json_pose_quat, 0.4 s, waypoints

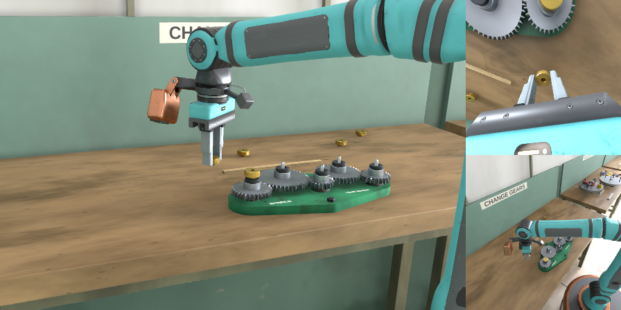R 566 169 75, 0 0 -100, -53 85 0, 29. Base. Camera -344 660 408, 82 -49 -30, -51 -86 2
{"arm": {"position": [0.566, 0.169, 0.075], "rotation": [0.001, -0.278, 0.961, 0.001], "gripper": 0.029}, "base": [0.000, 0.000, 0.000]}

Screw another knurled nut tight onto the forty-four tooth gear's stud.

{"arm": {"position": [0.494, 0.073, 0.103], "rotation": [0.000, -0.519, 0.855, -0.001], "gripper": 0.001}}
